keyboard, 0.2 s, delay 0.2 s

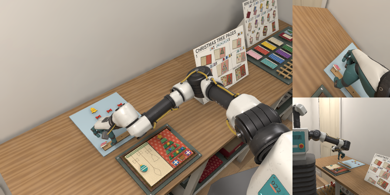R -89 946 676, 8 100 -5, -86 9 51, 38, tips 15 8 120, 16 79 113, 6 43 75, -10 40 66, -22 39 60. Base. Camera 1008, 6 71 70, 100 -9 0

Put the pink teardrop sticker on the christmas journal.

> f7 x17 thumb -1 1 0 index 0 -3 0
